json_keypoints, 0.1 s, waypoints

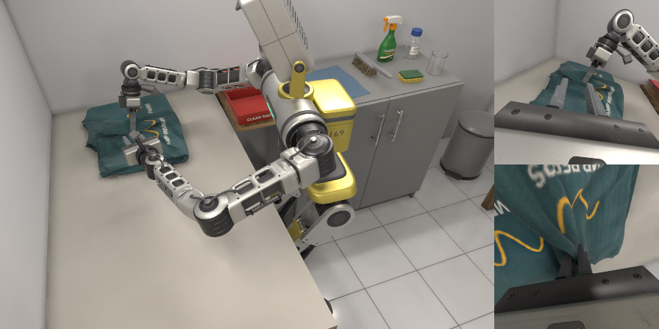R 557 -312 867, 16 28 -95, -18 95 25, 7. L 541 -136 947, 37 -92 -14, -93 -37 0, 33. Base. Camera 370 920 1748, -14 -72 -68, -98 20 -1
{"right": {"points": [537.7, -345.4, 981.1, 559.2, -324.9, 864.1, 554.3, -299.2, 870.8]}, "left": {"points": [497.0, -25.4, 964.1, 516.6, -145.6, 947.6, 565.7, -125.9, 947.3]}, "base": [0.0, 0.0, 0.000]}

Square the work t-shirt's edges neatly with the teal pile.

{"right": {"points": [538.0, -341.0, 980.4, 559.5, -323.7, 862.9, 554.6, -297.8, 868.9]}, "left": {"points": [496.6, -25.5, 965.5, 517.3, -145.3, 948.0, 566.2, -125.2, 948.0]}, "base": [0.2, 0.0, 0.000]}
